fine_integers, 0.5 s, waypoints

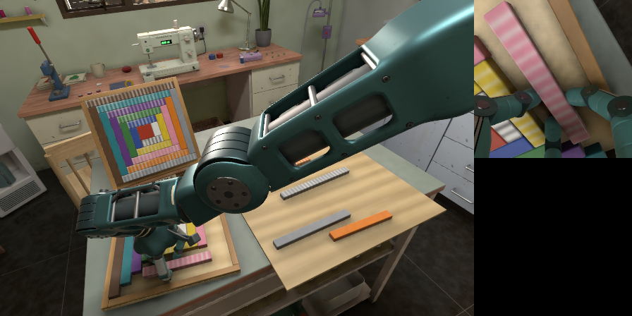R 461 269 27, 0 0 -100, -7 100 0, 30, tips 0 -23 152, 21 12 152, -20 11 152. Base. Camera 73 330 583, 64 -48 -60, -64 -76 -7
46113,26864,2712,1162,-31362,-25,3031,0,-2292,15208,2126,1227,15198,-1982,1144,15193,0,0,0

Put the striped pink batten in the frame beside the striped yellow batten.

46096,26803,2701,1161,-31362,-29,3788,0,-2666,15205,2421,1382,15228,-2364,1392,15205,4,1,1
